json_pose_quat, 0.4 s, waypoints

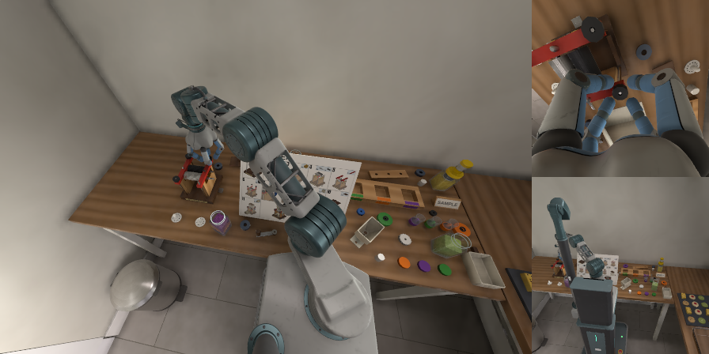R 485 503 162, 0 1 -100, 42 -91 0, 35, tips 0 -27 158, 27 0 157, 0 27 157, -26 0 157. Base. Head 10 55. Camera 11 176 767, 56 10 -82, 17 -98 0
{"arm": {"position": [0.485, 0.503, 0.162], "rotation": [0.003, -0.976, -0.217, -0.002], "gripper": 0.035, "thumb": [0.000, -0.027, 0.158], "index": [0.027, 0.000, 0.157], "middle": [0.000, 0.027, 0.157], "ring": [-0.026, 0.000, 0.157]}, "base": [0.000, 0.000, 0.000], "head": [0.175, 0.961]}

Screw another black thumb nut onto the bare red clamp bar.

{"arm": {"position": [0.484, 0.503, 0.161], "rotation": [0.001, -0.782, -0.624, -0.001], "gripper": 0.036, "thumb": [0.000, -0.028, 0.158], "index": [0.026, 0.000, 0.158], "middle": [0.000, 0.027, 0.158], "ring": [-0.027, 0.000, 0.157]}}
